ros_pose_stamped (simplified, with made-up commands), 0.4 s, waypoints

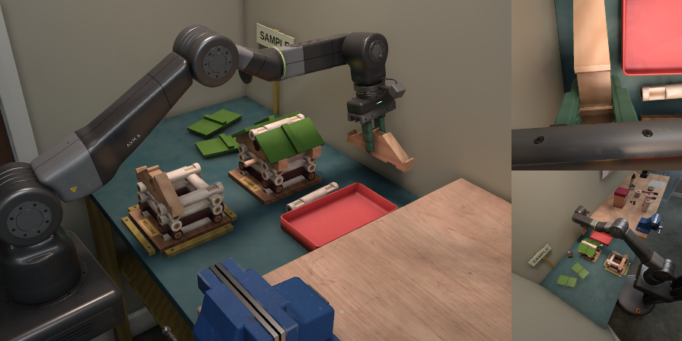R 808 -183 130, 5 -21 -98, -100 2 -5, 25. Base. Camera -93 -884 743, 52 67 -52, 79 -62 -1
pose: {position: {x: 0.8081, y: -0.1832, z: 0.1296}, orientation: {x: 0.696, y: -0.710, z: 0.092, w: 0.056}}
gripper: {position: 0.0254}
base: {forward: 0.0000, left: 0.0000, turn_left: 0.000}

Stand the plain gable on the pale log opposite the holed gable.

pose: {position: {x: 0.7496, y: -0.1523, z: 0.2012}, orientation: {x: 0.693, y: -0.713, z: 0.087, w: 0.057}}
gripper: {position: 0.0000}
base: {forward: -0.0001, left: 0.0001, turn_left: 0.000}
